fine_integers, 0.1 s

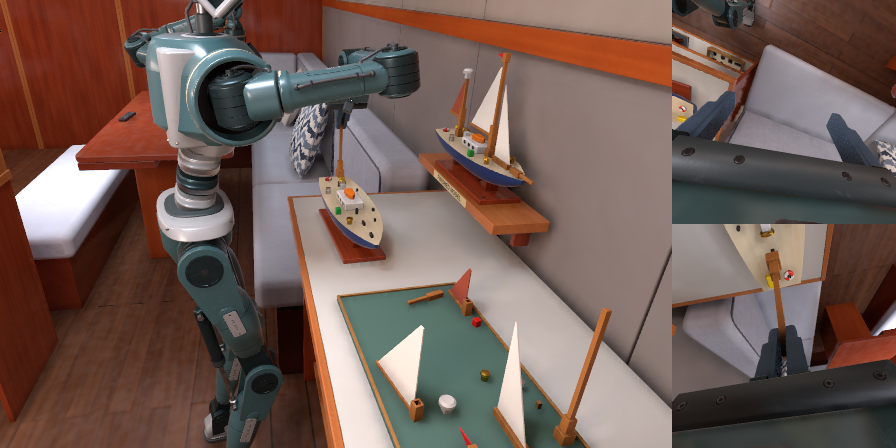R 397 96 289, 6 49 -87, -99 13 0, 7. L 174 458 360, 1 -1 -100, 0 100 -1, 110. Base. Camera -106 -1139 629, 33 83 -44, 93 -36 2
39683,9615,28908,-17934,20431,4706,715,17385,45838,35976,10,31359,-178,11000,0,0,0

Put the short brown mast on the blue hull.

39590,9816,27505,-17854,20436,4725,33,17375,45767,36010,11,31358,-181,11000,4,-13,-3
